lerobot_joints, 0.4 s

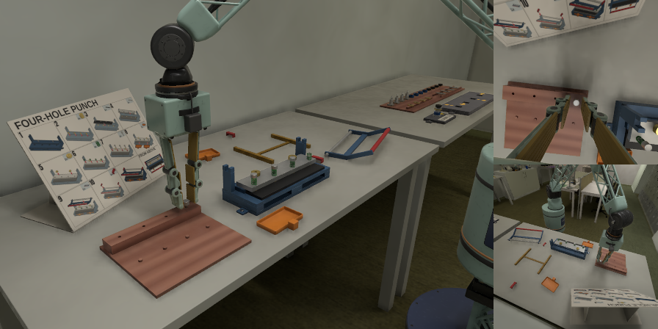R joints 40 49 81 0 49 51, 729 -578 65, 0 0 -100, -100 2 0, 30. Torso joints 37. Base. Camera 1210 102 486, -66 -65 -39, -70 71 0
{"j1.pos": 39.6, "j2.pos": 49.2, "j3.pos": 81.4, "j4.pos": 0.2, "j5.pos": 49.5, "j6.pos": 51.4, "grip.pos": 17, "t1.pos": 36.7, "forward.pos": 0.0, "left.pos": 0.0, "turn_left.pos": 0.0}

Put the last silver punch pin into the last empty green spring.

{"j1.pos": 39.6, "j2.pos": 49.4, "j3.pos": 81.5, "j4.pos": 0.2, "j5.pos": 49.3, "j6.pos": 50.4, "grip.pos": 6, "t1.pos": 36.7, "forward.pos": 0.0, "left.pos": 0.0, "turn_left.pos": 0.0}
